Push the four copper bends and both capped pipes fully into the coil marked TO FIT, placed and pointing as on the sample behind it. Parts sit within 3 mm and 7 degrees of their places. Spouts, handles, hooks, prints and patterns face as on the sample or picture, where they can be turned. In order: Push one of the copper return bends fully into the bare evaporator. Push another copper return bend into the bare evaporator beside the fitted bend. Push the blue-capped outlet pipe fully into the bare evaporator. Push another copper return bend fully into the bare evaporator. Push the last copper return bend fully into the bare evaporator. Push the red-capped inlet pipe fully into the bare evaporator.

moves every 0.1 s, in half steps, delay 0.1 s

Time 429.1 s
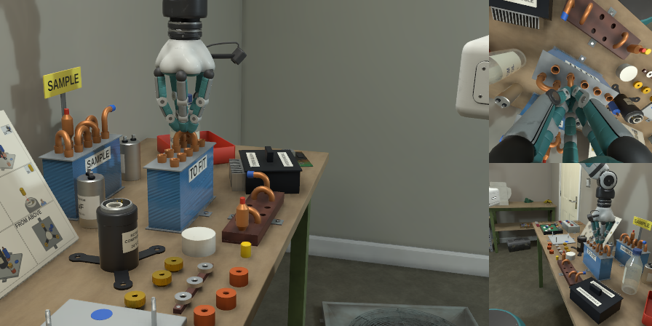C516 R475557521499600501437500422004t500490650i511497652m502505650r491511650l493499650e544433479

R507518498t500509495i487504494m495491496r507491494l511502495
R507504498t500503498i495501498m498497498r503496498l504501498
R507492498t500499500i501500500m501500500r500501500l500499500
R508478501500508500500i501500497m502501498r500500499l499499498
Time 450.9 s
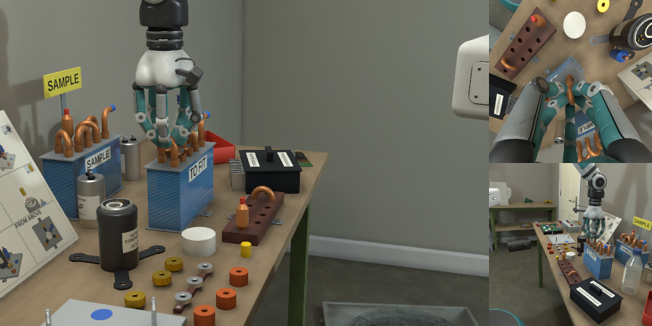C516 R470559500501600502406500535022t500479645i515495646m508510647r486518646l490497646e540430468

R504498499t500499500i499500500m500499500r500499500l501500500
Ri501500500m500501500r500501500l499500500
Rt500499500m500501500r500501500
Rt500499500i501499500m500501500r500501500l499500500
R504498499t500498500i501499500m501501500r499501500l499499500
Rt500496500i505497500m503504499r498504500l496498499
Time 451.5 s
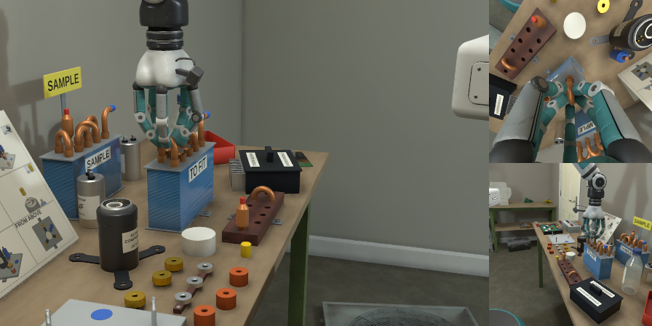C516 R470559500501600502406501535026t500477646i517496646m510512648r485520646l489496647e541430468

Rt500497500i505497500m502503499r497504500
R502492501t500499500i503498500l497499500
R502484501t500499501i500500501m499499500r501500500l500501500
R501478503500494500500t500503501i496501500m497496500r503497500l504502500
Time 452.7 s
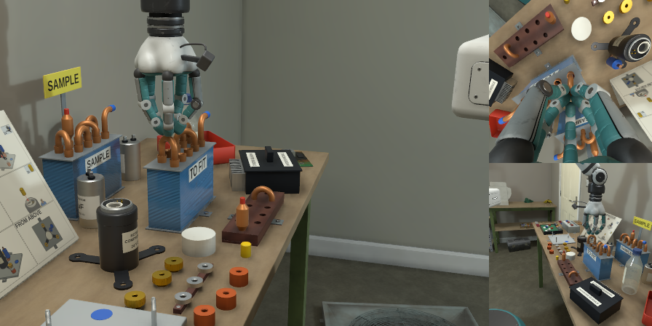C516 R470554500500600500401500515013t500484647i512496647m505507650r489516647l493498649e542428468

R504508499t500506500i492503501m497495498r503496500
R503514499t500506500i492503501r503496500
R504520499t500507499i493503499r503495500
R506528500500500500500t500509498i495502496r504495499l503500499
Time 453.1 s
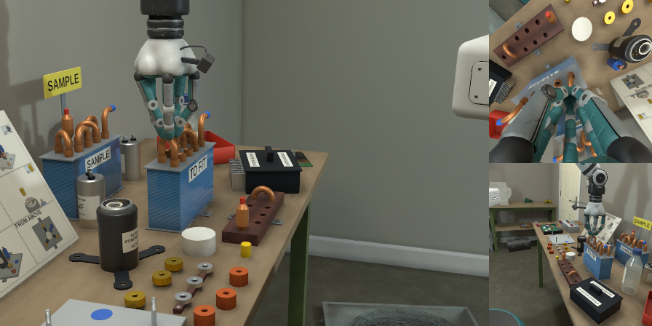C516 R470556500500600500401500516007t500488649i509496651m503507651r491513648l494499650e542429468

R506530500r505494499
R506532500i496502496m500496498r506493498
R508540501i494502497r507491500
R509542499t500510495i488505494m495492496r509489496l509502496
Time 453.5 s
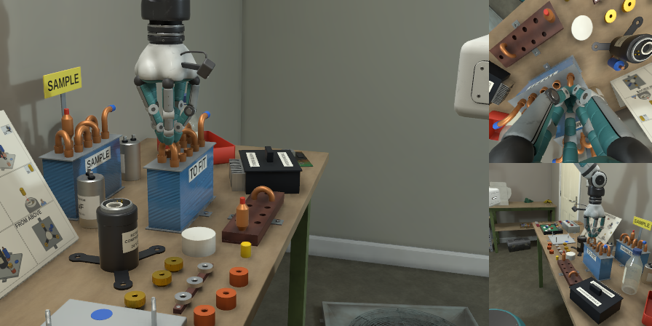C516 R469557500499600500401499516004t500489650i511495650m503505650r491511650l494499650e541429469

Rt500512493i485506492m493490494r509489490l512503493
hold
Rm493490494r508489490l512503494
Rt500512494
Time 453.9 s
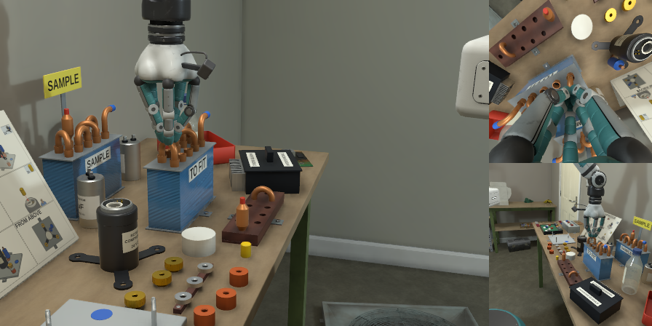C516 R469557500499600500401499516004t500490649i511496651m502505650r492511649l494499650e541430469

R509532499i485506492
R508518501t500510495i487505493m494491495r507491494l510502495
R506506500t500504498i494502498m498496498r503496498l504501498
R506492500t500499500i500499500m500499500r499500500l500499500
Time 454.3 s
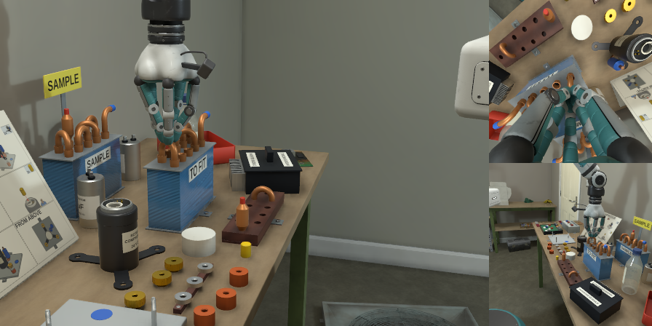C516 R469557500500600500401500516004t500490649i511496651m503506650r492511649l494499650e542429469

R507474498500498500500i501499499m500500499l500500499
R508456501t500499498i501500497m504505499r500500498l494497499
R530450512500490500500t500498498i501500497m506507499r499501498l492496499
R560458529500478500500t500495498i504499497m506507497r498503498l492496497
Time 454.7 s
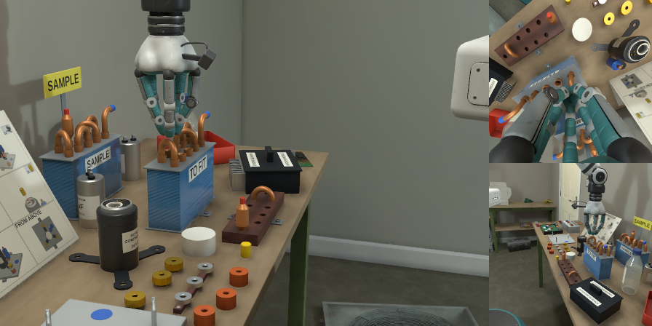C516 R470551501500600500401500514009t500487649i513495649m505507649r491513649l491498649e546424468

R585482542500472500500t500493499i506498498m506508498r496506499l491496498
R599508549500470500500t500491499i509498499m506508498r494508499l490497498
R599540549500470500500t500491500i509498500m506508500r495508500l490497500
R590562546500472500500t500494500r497505500l493498500
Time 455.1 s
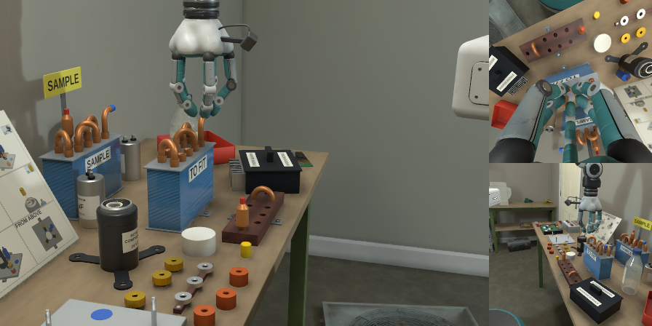C516 R489549510499600500400499493027t500479647i519494647m511516646r486519647l481494646e555418472

R581580541501472498500t500497500r499501500
R572588536501472498500
R563590531500474500500
R555586525502476501500
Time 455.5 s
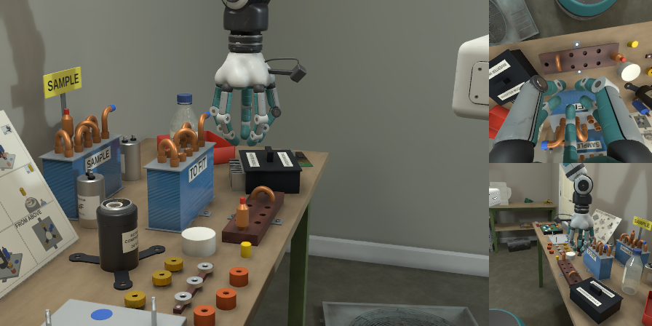C516 R505567518500600499404500472035t500475647i524492647m515520647r484521647l476492647e554424482

R536570517502484501500r501499500
R516548508
R506524502
R503510499
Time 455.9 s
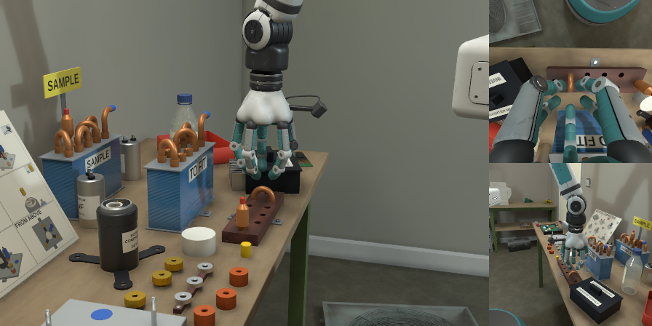C516 R511581522500600500407500463035t500474647i524492647m515520647r485521647l476492647e552431487

R503502499
hold
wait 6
R501500498
hold
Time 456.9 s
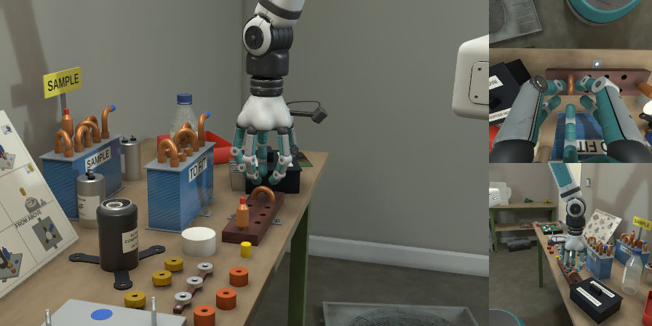C516 R511581522500600500407500464035t500474647i524492647m515520647r485520647l476492647e551431487

hold
R502498501
hold
R502512501500502500500
R503528499500504500500
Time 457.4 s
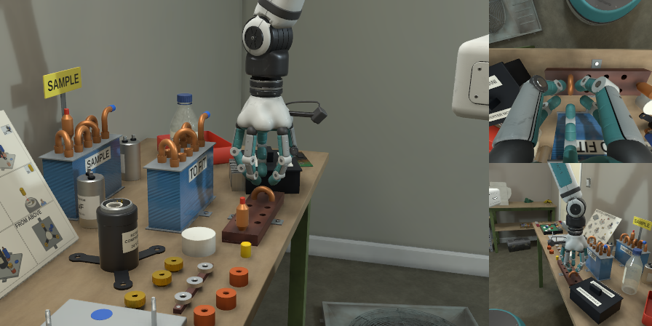C516 R511582522500600500407500464034t500474647i524492647m515520647r485520647l476492647e551432487

R503532499
R500526500
R500514500
R503504499
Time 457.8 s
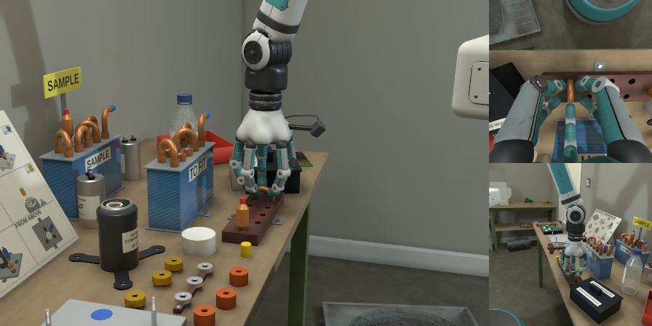C516 R511588522500600500406500465035t500474647i524492647m515520647r485520647l476492647e549436489

hold
Rt500502500i498500500m499498500l501500500
Rt500505500i495501500m497495500l504501500
Rt500506500i494502500m496495500l505501500
Rt500506500i494502500m496495500l505501500
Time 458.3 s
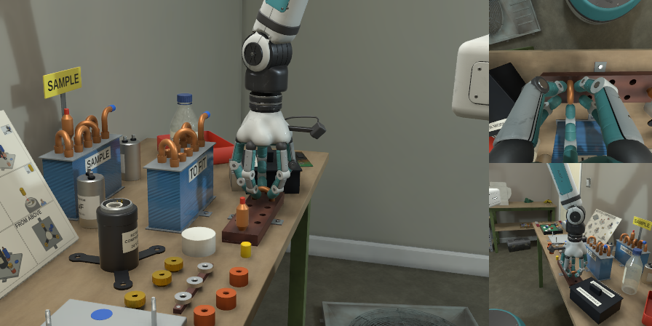C516 R511588521500600500406500465029t500479647i521493647m512517647r485521647l478493647e549436489

Rt500506500i494502500m496495500l505502500
Rt500500499i494502499m496495499l505502499
Ri499500499m496494499l505502500
Rm496495499l505502500
